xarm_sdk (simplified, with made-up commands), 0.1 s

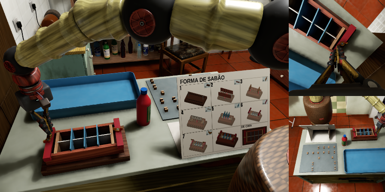R 611 579 119, 0 -1 -100, -39 92 -1, 0. Base. Camera -14 502 678, 71 -35 -61, -44 -90 1
arm.set_servo_cartesian([610.5, 578.5, 118.6, -179.5, -0.1, -157.2])
arm.set_gripper_position(0)
base.move(0.0, 0.0, 0.0)

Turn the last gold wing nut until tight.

arm.set_servo_cartesian([581.0, 559.8, 118.5, -179.6, -0.3, -154.8])
arm.set_gripper_position(8)
base.move(0.1, -0.1, 0.0)
